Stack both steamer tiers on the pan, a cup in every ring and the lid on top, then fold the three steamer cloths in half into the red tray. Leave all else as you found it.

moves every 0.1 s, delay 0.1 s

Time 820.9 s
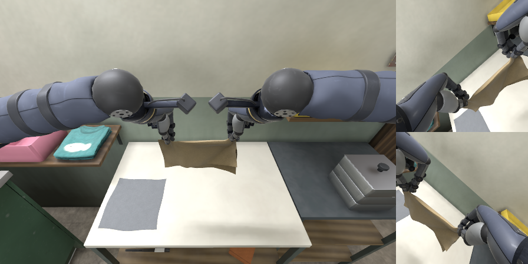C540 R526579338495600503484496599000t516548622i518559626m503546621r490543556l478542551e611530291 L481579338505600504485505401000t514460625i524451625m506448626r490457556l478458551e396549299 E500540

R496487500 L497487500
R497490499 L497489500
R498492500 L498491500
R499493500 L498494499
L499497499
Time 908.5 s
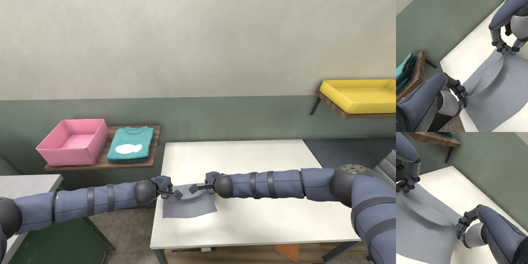C540 R515671353496600500486499599001t516542623i523558625m506557624r490543556l478542551e589586304 L470671348504600501486502401000t516458622i523443625m506443624r490457556l478458551e397594289 E500540

R500489499 L500489500
R501487500 L500486500
R501485500 L499485500
R501484500 L499484500
R501483500e503488503 L500483500
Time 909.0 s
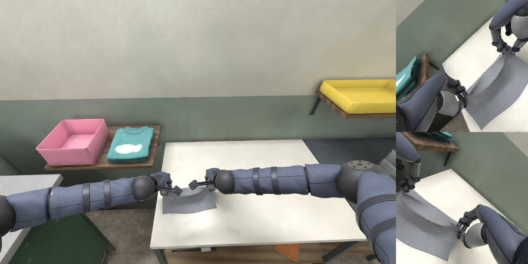C540 R515664353496600500486499599001t516542623i523558625m506557624r490543556l478542551e592582304 L470664348504600501486502401000t516458622i523443625m506443624r490457556l478458551e395591289 E500540

R501483500 L501483499
R501484499 L500484499e498490503
R503484497 L501484499
R504484496 L502484499
R504484495 L504484497m500504498
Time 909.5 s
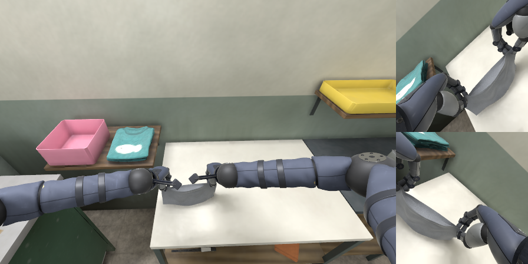C540 R516654352496600500486499599001t516542623i523558625m506557624r490543556l478542551e595577305 L470654348504600501486502401000t516458622i523443625m506443624r490457556l478458551e393586290 E500540

R505485494 L504484497
R505486493 L505486497
R505486493 L505487497
R506488493 L505487497
R506489493501501500500e507491498 L505488497
